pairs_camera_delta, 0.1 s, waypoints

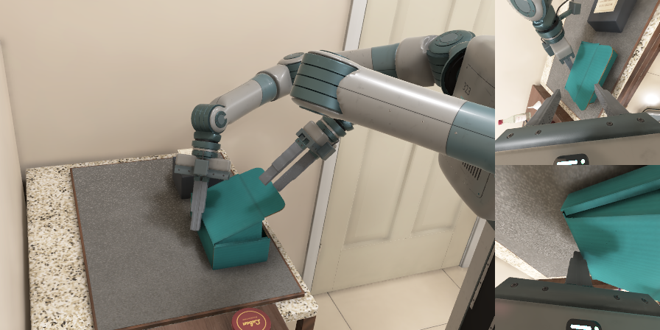R -125 145 1336, -13 99 -1, 99 13 -5, 0. L 59 39 1307, -72 68 16, 38 19 91, 85. Base. Camera 901, 8 -85 -52

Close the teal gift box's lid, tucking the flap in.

R: position x=+1 y=+1 z=+1 rotation rx=+0.2 ry=+0.0 rz=+0.0 | L: position x=-26 y=+32 z=+11 rotation rx=-0.2 ry=-1.1 rz=+0.5 grip=-1 | base forward=+0 left=+0 turn_left=+0.0
